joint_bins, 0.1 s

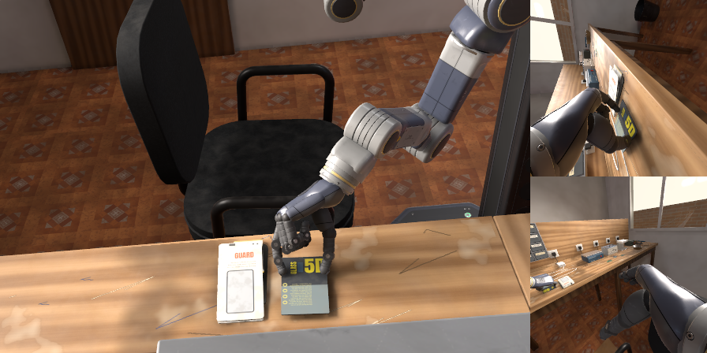R joints 5 50 -5 93 59 -90 16, 535 -18 222, -11 73 -67, 88 39 28, 96, tips 15 -12 123, 21 106 124, 4 106 125, -13 107 122, -28 104 102. L joints 10 25 39 105 -3 -70 -74, 450 542 19, 5 69 -72, -100 8 0, 32, tips 15 -14 124, 15 -80 125, 6 -44 63, -10 -41 57, -22 -41 52. Torso joints 587. Camera 452 1180 796, 5 -74 -67, -100 2 -9

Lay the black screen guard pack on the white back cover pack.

128 128 128 128 128 128 128 255 128 128 128 128 128 128 128 128 128 128 128 128 128 128 128 125 134 125 128 118 124 133 47 128 128 128 128 128 128 128 128 128 128 128 128 128 128 128 128
